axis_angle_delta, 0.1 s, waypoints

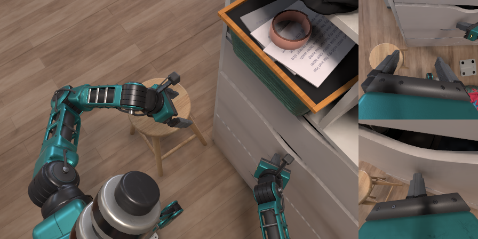R 618 -2 692, 65 35 -67, 47 -88 0, 0. L 427 265 870, 53 -11 -84, -21 -98 0, 94. Camera 245 -85 1721, 17 35 -92, 82 -57 -6

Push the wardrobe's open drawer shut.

right position: 0.5 0.0 0.0; rotation: 0.80 0.31 0.52 0.3; gripper: 0.0
left position: 0.0 0.0 0.0; rotation: 0.45 -0.89 0.07 0.4
